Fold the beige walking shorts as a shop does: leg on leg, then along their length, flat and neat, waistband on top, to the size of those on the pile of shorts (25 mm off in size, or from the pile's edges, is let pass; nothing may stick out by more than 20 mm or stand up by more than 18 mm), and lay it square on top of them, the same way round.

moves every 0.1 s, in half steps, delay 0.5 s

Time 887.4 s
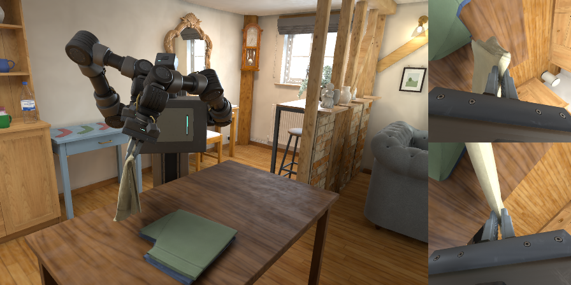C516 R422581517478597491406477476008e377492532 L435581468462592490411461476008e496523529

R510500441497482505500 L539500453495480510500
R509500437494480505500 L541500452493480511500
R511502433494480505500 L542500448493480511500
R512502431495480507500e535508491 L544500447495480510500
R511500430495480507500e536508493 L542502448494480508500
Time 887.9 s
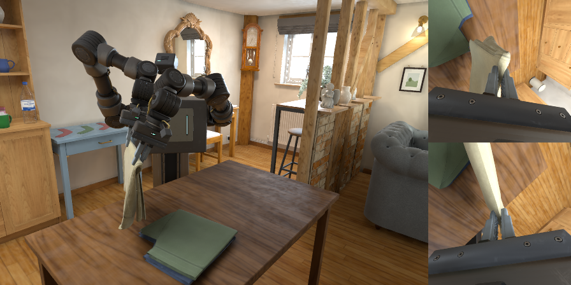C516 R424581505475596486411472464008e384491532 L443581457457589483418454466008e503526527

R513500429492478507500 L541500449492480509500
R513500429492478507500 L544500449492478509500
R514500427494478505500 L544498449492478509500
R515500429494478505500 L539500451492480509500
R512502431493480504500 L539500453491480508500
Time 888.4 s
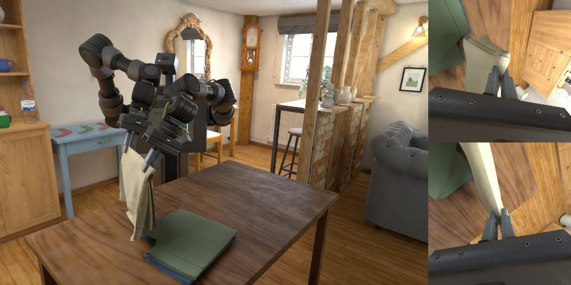C516 R426581487473594479420466450008e391494529 L454582444454584472429446455008e509531524

R512502434493480504500 L536498456491482508500
R512500437493482504500 L534498460492482507500
R513500439494482505500 L533500461492482507500
R513500441494484505500e516528479 L531500463492484507500
R513500447494484502500 L528500465494486505500
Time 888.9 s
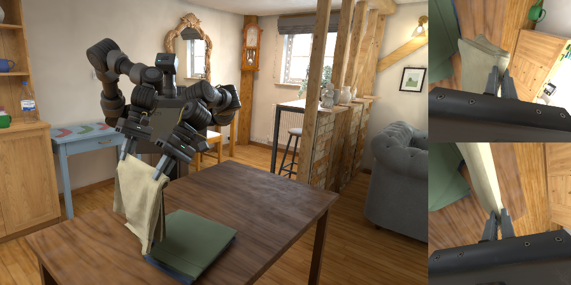C516 R430582469474591469433459438008e399498526 L464582431454578458443438447008e514535522

R509500452496486501500 L524500469494486505500
R509498458496488501500e506524482 L519498473493488504500
R510498465496490501500e506524482 L519498479494490502500
R508500469497492503500 L517500483497492503500
R506500476497492503500 L513500484497492503500
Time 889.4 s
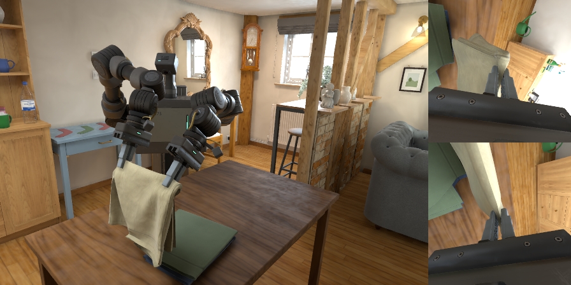C516 R433582453476589460444454431008e405504521 L473582421457572446455431443008e516540521

R504498483496494501500e501510492 L508498488497494503500
R501498492
L502496499
hold
R501498502
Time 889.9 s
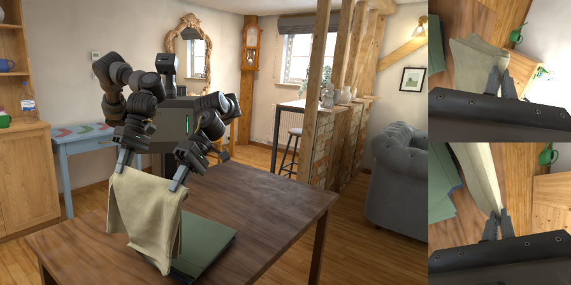C516 R435583443478587456452451427008e407510517 L478583415460569440462428442008e515543520

hold
hold
hold
hold
hold
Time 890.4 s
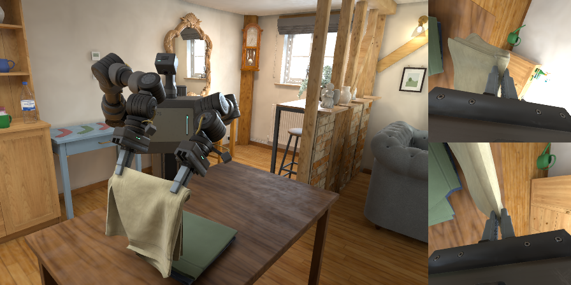C516 R435583441479586454453450427008e407511516 L479583414461568438464427442008e514544520

hold
hold
hold
hold
hold
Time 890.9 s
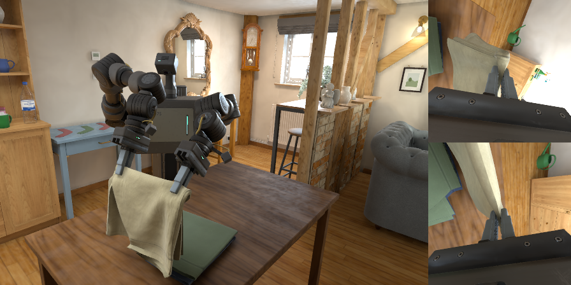C516 R436582441479586454453450427008e407511516 L479583414461568438464427442008e514544520

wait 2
R497504500501498502500 L500504500
R496510498 L499510498499498498500
R497516497 L497516497
R497516497 L498516494
R497518497 L496518495
R496520498 L496522495
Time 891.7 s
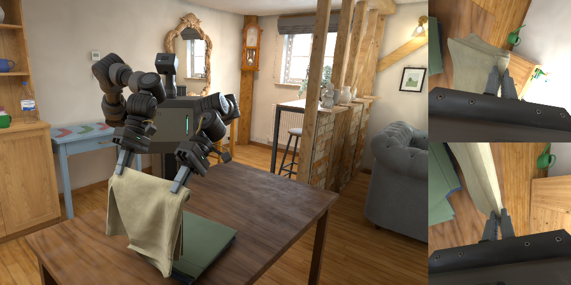C516 R436582441479586454453450427008e407511516 L479583414461568438464427442008e514544520

R496524498 L497524497
R497526497e490518485 L497526497
R499528498e489524481 L500526500
R500528503 L501530502
R502530506 L504530505
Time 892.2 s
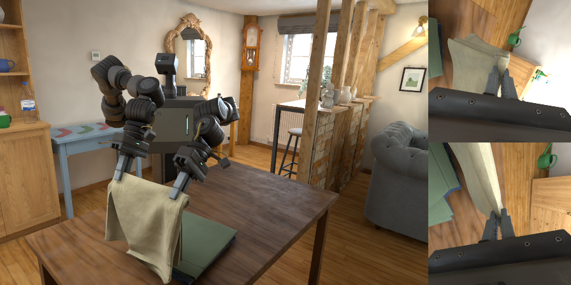C516 R435587440479587455454450426008e407513514 L478587412462568438463427442008e513546519

R506532510 L508530509
R509530516 L510530515
R511528519 L513528518
R514526522 L514524522
R515522527 L517522525
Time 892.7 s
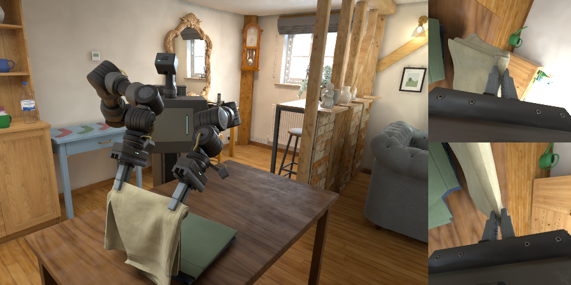C516 R434594439479587455454450427008e405518511 L478595412462568438463427442008e515550518

R516516528 L516516528
R519510531 L519510531503502500500
R517506533 L519506531
R517504533502500499500 L520504533503500497500
R519502531e512488511 L520504533
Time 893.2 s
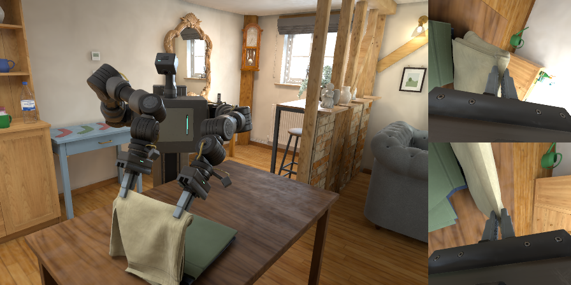C516 R437602444479587455454450427008e405521509 L480602416462568438463427442008e527554519

R519502531e513486512 L520502530503500497500
R519502531503500500500 L519502528
R518504530 L518502527503500500500
R515504527504500499500 L517504525503500500500
R514504525 L515506524503500497500
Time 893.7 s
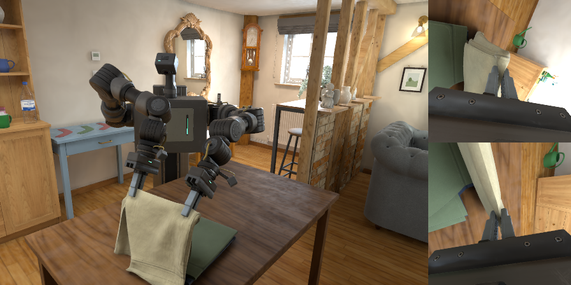C516 R442605452480587455453451426008e407521509 L485605424462570439463428441008e540554521

R512506524502498499500 L514506522
R511506522502498499500 L513504521
R510506518502500499500 L511504519
R509504516 L512506516503500500500
R507504515502500499500 L509506513e510492505
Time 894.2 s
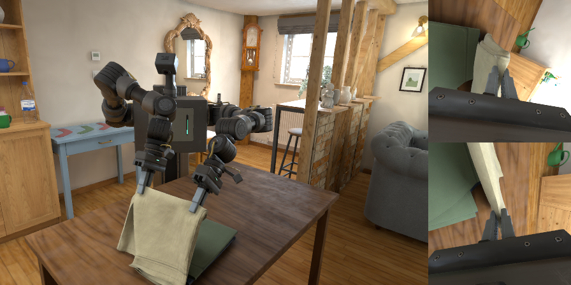C516 R446606459480588457453453425008e410519511 L490606431463571441462430440008e549554524

R506504513 L508504512502500499500e505490503
R504502507 Le505496503
hold
hold
hold
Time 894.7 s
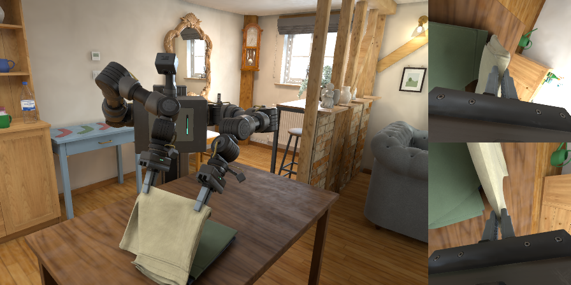C516 R449608463481589458453454425008e411519512 L493608436463573442461431439008e554554527

hold
hold
hold
hold
hold
hold
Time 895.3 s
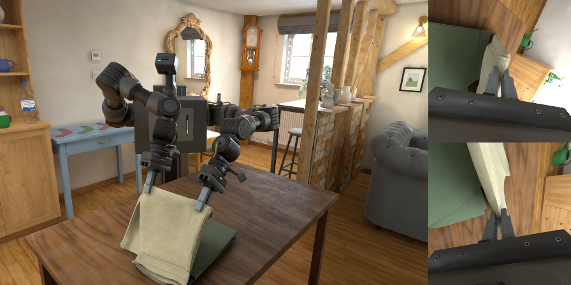C516 R450608464482589458453455424008e411519512 L494608437464573442461432438008e555553527

R504502505 L504500505
R508504509 L508504506
R512506514503502500500 L512506514503498500500
R512508516 L513508518
R513510521503500500500 L514508522502500499500
R514512525 L515512524502500499500
R516514528503500500500 L515514527502500499500
R518518530 L518516530503500497500
R519520531504500499500 L520520530
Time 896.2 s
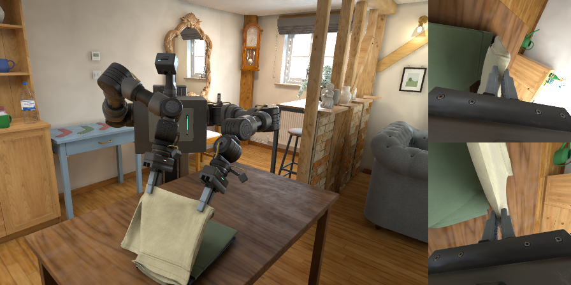C516 R452609466481589459452456424008e413520512 L495609439464574443461432437008e557554528

R519522531504500499500 L519522531504500499500
R519526531504500499500 L519526531504500499500
R519530531504500499500 L519530531504500499500
R518532530504500499500 L519534531503500497500
R518534530505500496500 L518534530503500497500
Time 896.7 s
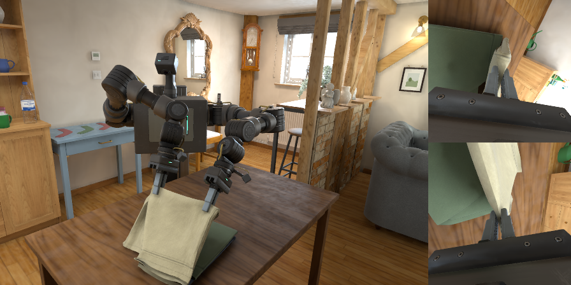C516 R456613473481590461452457424008e416522512 L499613445465575444460434437008e562555531

R516536528505500496500 L517534525505500496500
R514534525 L515536524
R514536525504500499500 L515536524504500499500
R514534522504500499500 L515534524504500499500
R514532522504500499500 L514532522
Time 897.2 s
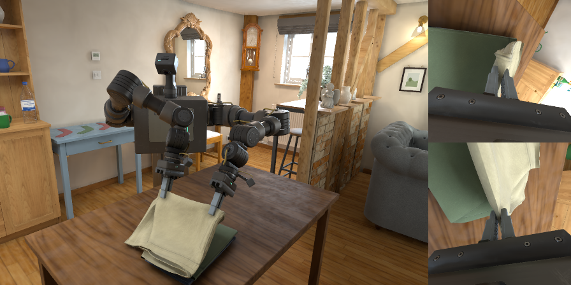C516 R461621480482592464451460422008e421526512 L504621453466577446459436435008e569559535

R511530519 L513530521503500497500e507504505
R510528518503500497500e514514501 L510528518503500497500e505504506
R509526516e513516500 L509524516503500497500
R509522516504500499500e509514498 L509524516
R507520515 L509520513502500499500
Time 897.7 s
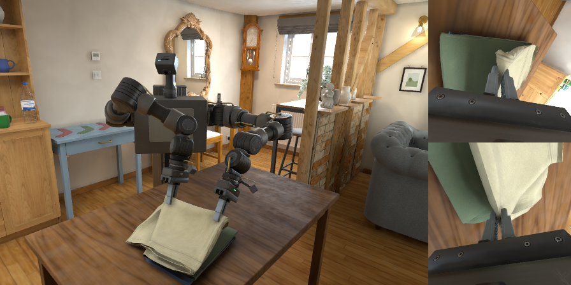C516 R465630487484593468450464421008e424532510 L508630459468580449458439433008e573563538

R506516510 L506516510503500500500
R504514507502500499500 L504512507
R501508504 L502506506502500499500
hold
hold
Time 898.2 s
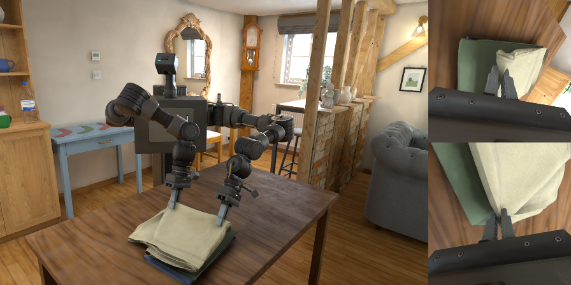C516 R467637491485594470450466420008e428537510 L511637463469581450457441431008e575566539

R501498502 L500500500
hold
hold
hold
hold
hold
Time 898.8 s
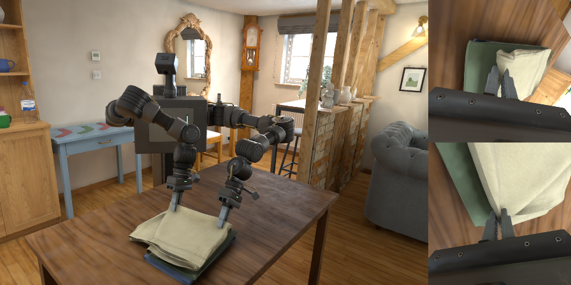C516 R468640492485594471449467420008e429539510 L511639465469582451457442431008e576567540

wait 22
R499492496 L499494496
R495486491499498498500 L495486491
R493478485 L491478487
R488474484497500500500 L488474484498500501500
R487470479497500503500 L487470479497500503500
R487466479497500503500 L486468478497500503500
R483462475496500501500 L483462475497500503500
R481460474496500501500 L482458473496500501500
R480458470494500502500 L482456470494500502500
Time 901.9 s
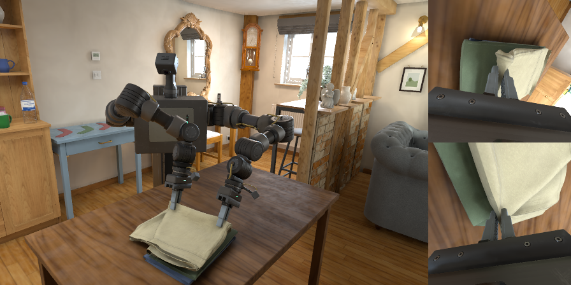C516 R467637490486594470450467420008e427537510 L510637463469582451456442431008e575566539

R482458470 L481458472
R482458470497500503500 L482460470495500504500
R481460472497498503500 L481460469495500504500
R481464472494498502500 L481464472495500504500
R482466473 L482466473496498501500
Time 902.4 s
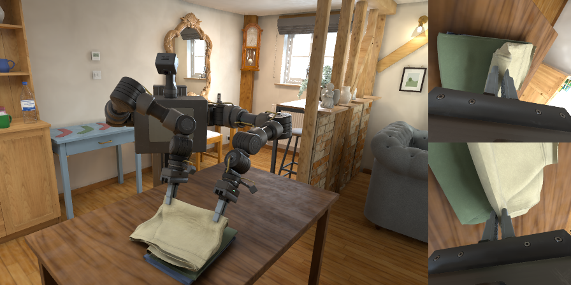C516 R464628484485593467450464421008e423531510 L507628457468580449457440433008e571562536

R485470476 L485470476496498501500
R486474480498500501500 L487472479496500501500
R488480484497500503500 L488478484497500503500
R492484488 L492484488497500503500
R495490494 L498492494
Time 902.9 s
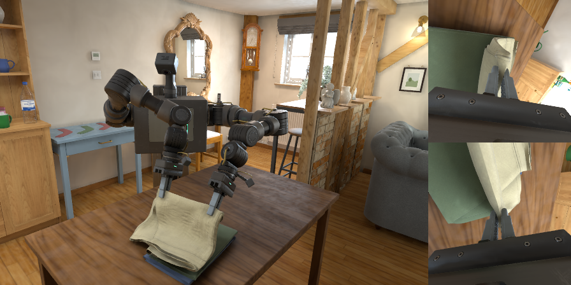C516 R459618477483592463451460422008e418525511 L502618449465577446459436435008e566558533

hold
L500498500
hold
hold
hold
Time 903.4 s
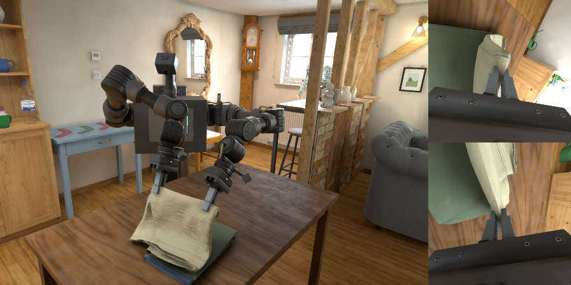C516 R456612472482591462452458423008e416521512 L499612444464575444460434437008e562556531

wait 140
R496494495 L496492495
R492488491499500498500 L492484491
R488480484497500500500 L488478484e479480491
R486476480 L486476480
R483472477e490482506 L485472476
R483470475497500500500e487480506 L483470475
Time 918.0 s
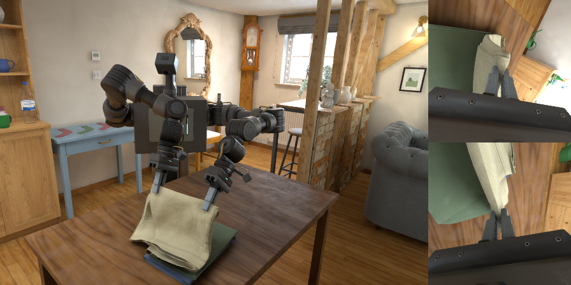C516 R455611471482591462452458423008e415521512 L499612444464575444460433437008e562556531

R482468473e487484506 L482468473
R481470474497500500500 L482468473497500500500
R482472476 L485472476
R485474476497500503500 L486472478
R489478481 L489478481498500501500
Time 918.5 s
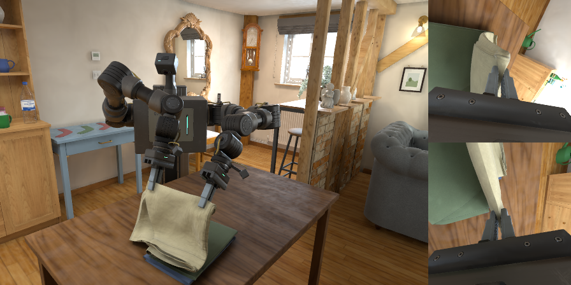C516 R452606467482590461452457424008e413519513 L495606439464575444460433437008e557552529

R491482487497498500500 L493482485
R493490492 L496490493498500501500
hold
L500498500
R501498502
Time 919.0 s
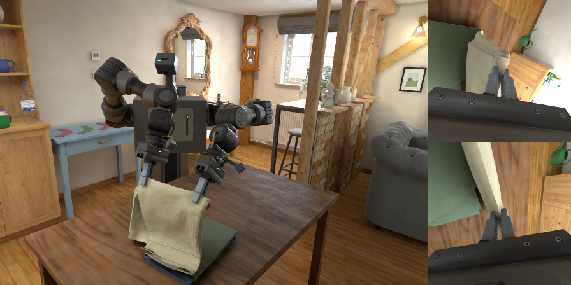C516 R448599460482589459452455425008e409515514 L491599432464574443460433438008e548548526

hold
hold
hold
hold
hold
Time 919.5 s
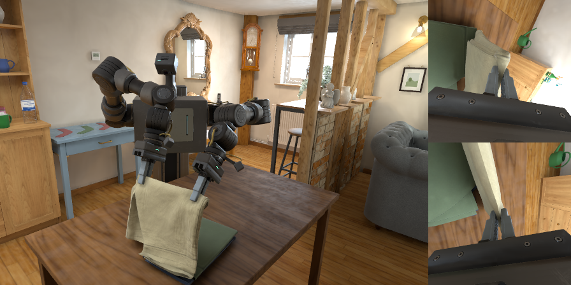C516 R447597458482589458452455425008e408514514 L490597431464574443460432438008e546547525

hold
hold
hold
hold
L499500498
R495498494500502503500 L496500493498498501500
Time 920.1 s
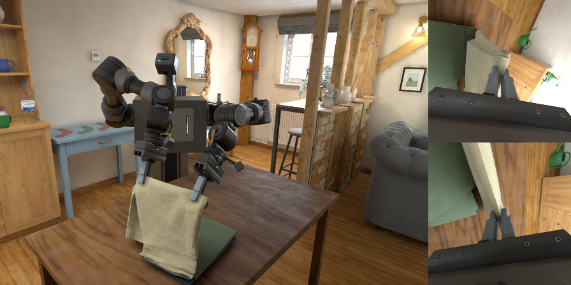C516 R447597458482589458452455425008e408514514 L490597431464574443460432438008e546547525

R491498487498502504500 L491500487497498503500
R487502482 L487502482497500503500
R487506482 L486506480496500501500
R488516484498500501500 L488514484
R491524489 L494522490
R500526500 L500526500
R508522512 L506526510501500502500
R514518522502498499500 L514518522503500500500
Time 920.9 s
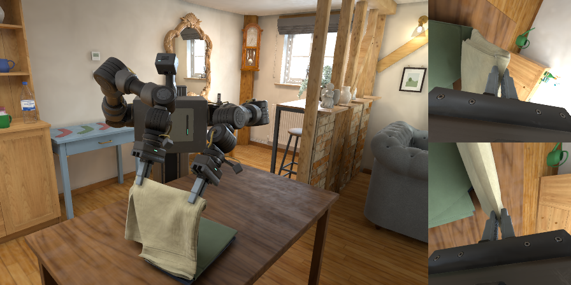C516 R445597456480588457452453425008e409515514 L488598428463572442462431439008e544548524

R518514530 L519512528
R520510533502500499500 L520508533502500499500
R521508534 L520508533502500499500
R519506531503500500500 L520508530
R516506528504500499500 L518508527502500499500
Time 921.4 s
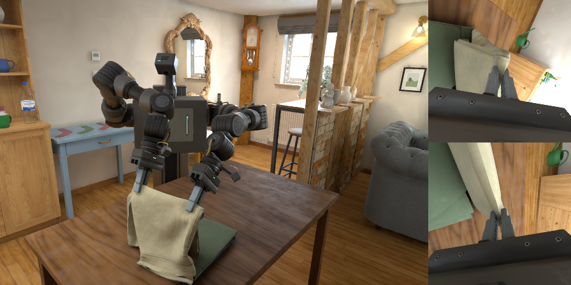C516 R445603455480588457453453426008e409518512 L488604427463572441462431439008e543552523

R515506524 L515506524
R513508521 L511506522
R511506519 L511506519
R509504516 L509506516
R506502510 L506502510
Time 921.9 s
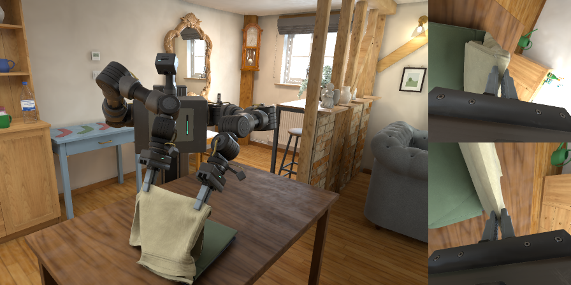C516 R450606463481589459453455425008e411519512 L493606435464573442461432438008e552553526

L501500504502500499500
hold
hold
hold
hold
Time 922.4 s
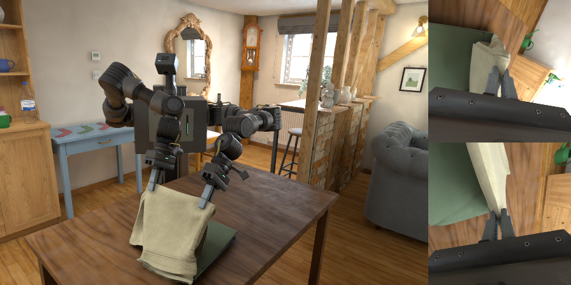C516 R453607467481590459452456424008e413519513 L496608440464573442461432438008e558554529

hold
hold
hold
hold
R505504509503502500500 L508504509501502502500
R510510518 L513510518503502500500
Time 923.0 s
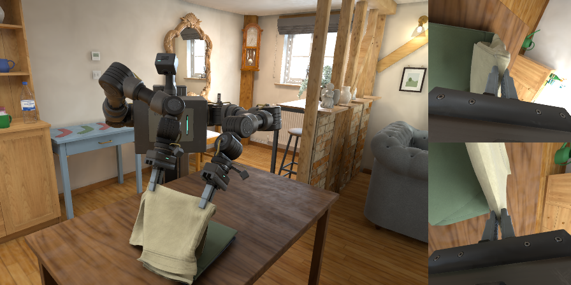C516 R453608468481590460452456424008e414519513 L496608440465574443460433437008e558553529

R514514525503500497500 L518514527
R516516528 L519516528503500497500e523496515
R516518531504500499500 L519518531
R520522533 L519520531503500497500
R520524533504500499500 L522526531
R520528533504500499500 L520528530504500499500
R518530530 L518530530
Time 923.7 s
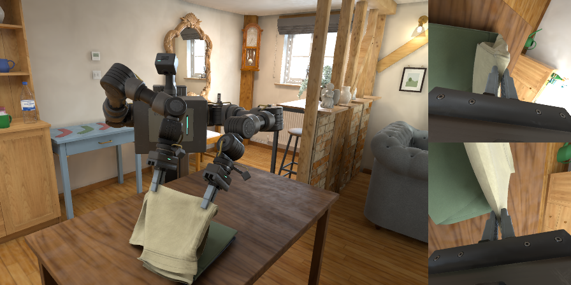C516 R455610471482590461451457424008e415520513 L498610443464575444460434437008e561554531

R515532527503500497500 L516530528503500497500
R515530524503500497500e516514500 L515530524
R514528522504500499500 L513528521502500499500
R511524519 L511524519502500499500
R509520516502500499500 L512520516
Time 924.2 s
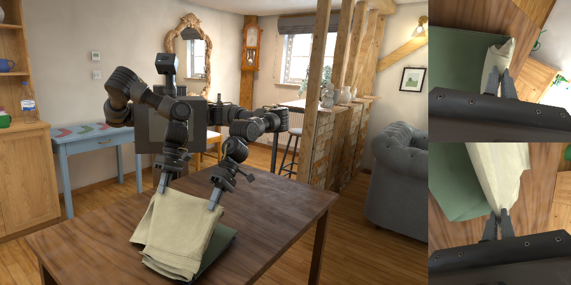C516 R460615479483592464451460422008e419523512 L503616451465577446459436435008e568556535

R503512510502500499500 L506512510
R501504504
hold
hold
hold
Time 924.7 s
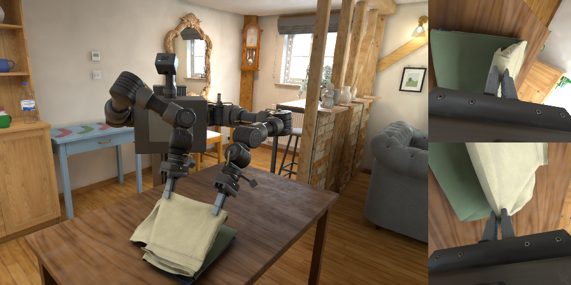C516 R464623485483593467450463422008e423527512 L507623457466578448458438434008e572560538

R500500503 L501500502
R501504504 L503504503503498500500
R504510507 L504508507
R506514510 L506512510502498499500
R509516513502498499500 L509516513502500499500
R509520516503498497500 L510520515503500497500
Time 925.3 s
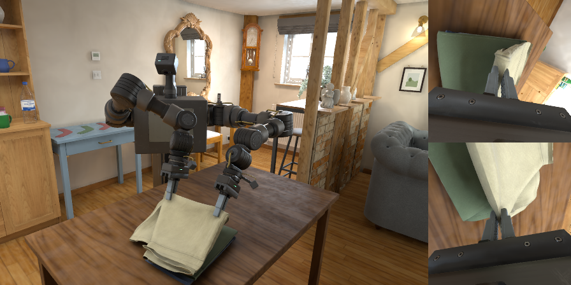C516 R464625486484593467450464421008e424529512 L508625458466578448458438434008e573561538

R509522516503500497500 L510522518
R509524516 L510524518
R510524518504500499500 L510524518502500499500
R512524516 L512524516504500499500
R510526515504500499500 L510524515
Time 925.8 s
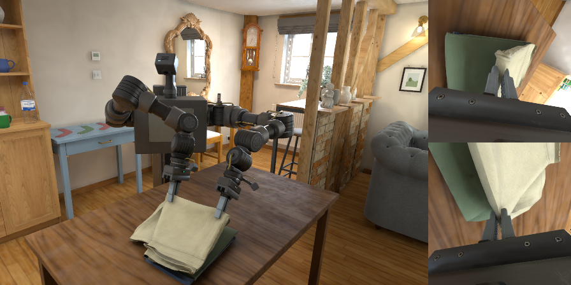C516 R466628488485593468450464421008e425530512 L509628460467580449458439433008e574562539

R506524513 L508524512502500499500
R505520512502500499500 L505522512502500499500
R505516509502500499500 L505516509502500499500
R504514507 L504512507502500499500
hold
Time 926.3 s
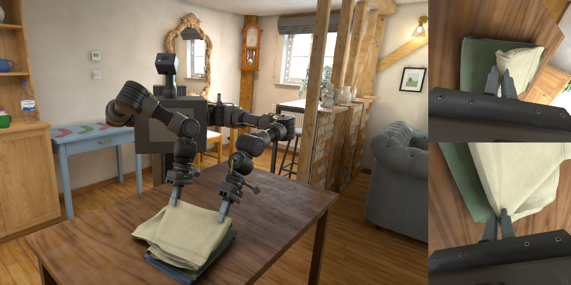C516 R468635492485594470450467420008e427535511 L512634465468581451457442431008e577565541

hold
L501500502
hold
hold
R501500502500500500524 L500500500502500499524
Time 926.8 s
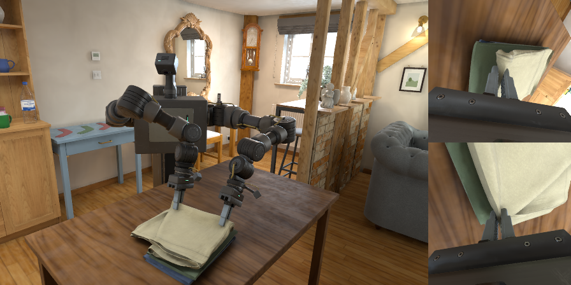C516 R470639494486595472449469420008e429539510 L513639467469582451457443431008e578568542

hold
hold
hold
hold
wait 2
R501498504502500499500 L501498504
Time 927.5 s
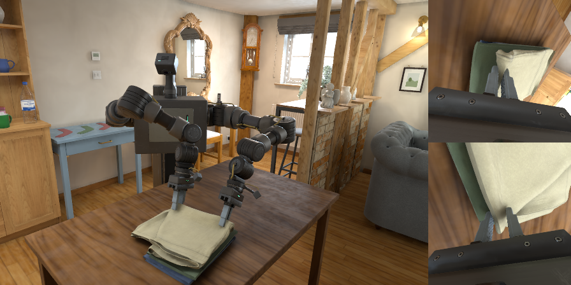C516 R470640494486595472449469420025e430539510 L513639467470582452456443430008e578568542

R505496509 L505496509
R508492512503500497500e501496502 L509492513e512488511
R510488515503500497500e501490504 L510490518
R511486519503500497500 L511486519
R513486521505500496500 L511486519
R513484521505500496500 L511482519
R511480519506500498504 L513480521502502499504
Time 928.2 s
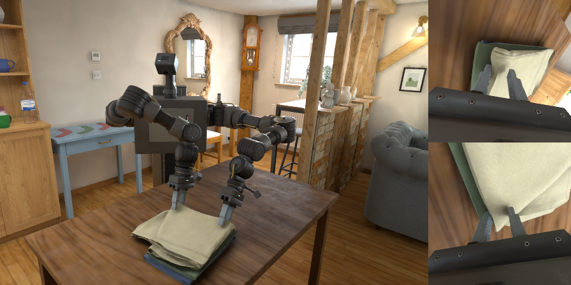C516 R470639495487595472449470420032e429539510 L514639468470582452456443430032e578568542

R513478521506500498500 L513478521
R511476519505500496513 L511476519502500499513
R509476516505500496500 L510476515503500497500
R508474512506500498510 L508474512503500497510
R505476509 L505476509504500499500
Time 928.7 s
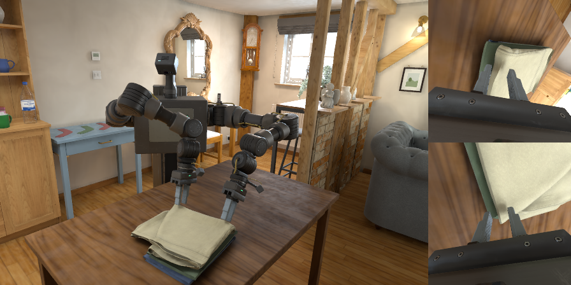C516 R473636500489596476448474419032e429536511 L516636472470582452456443430032e582565546

R504476507503500497510 L504476507504500499510
R504480507 L504478507
R502482506502500499500 L502482506502500499500
R503488503 L503488503502500499500
hold
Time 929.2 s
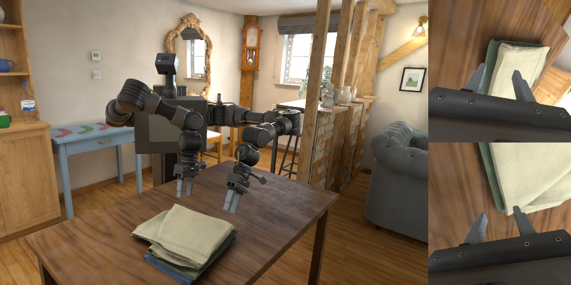C516 R476630504492598480448479417055e428533512 L519630477471584454455445430055e585560549

R500500500
hold
hold
L498500501
hold
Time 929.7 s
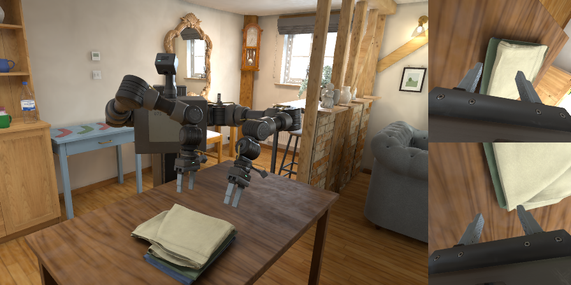C516 R477625506493598482448481417065e427530513 L520625478472585455454447428065e585557550

hold
R499500498 L498500501
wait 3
R497490497502500499504 L498490494502500499504
R495482494503500500509 L494478490502500499510
R491474487 L490466485502500499500
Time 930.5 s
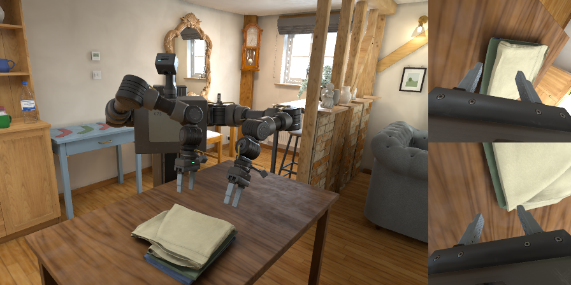C516 R477625506493598482448481417065e427530513 L520625479472585456454447428065e585557550

R487470482500500500516 L488462484503500497510
R483466475 L486458478503500497500e472462479
R481466469502500499508 L481458472505500496509
R476466460 L479456463505498496500
R471466451502500499509 L475456458505500496509
R466466442502500499500 L471458451506500498500
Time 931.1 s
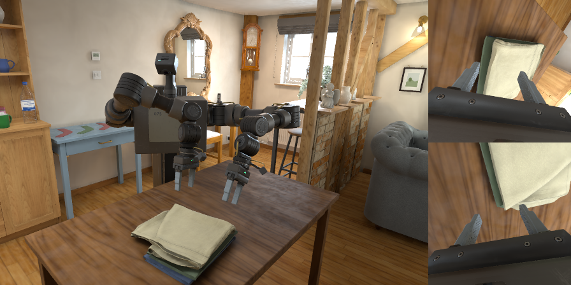C516 R476621504493598483448482417080e425528513 L519620476472586457454449428081e583554548

R464468436502500499509 L467462446506500498508
R459472430 L464466439505500496500
R455476423502502499500 L462468435505500496503
R452480417 L460474432505500496500
R450484414502500499500e479496494 L459480430505500496500
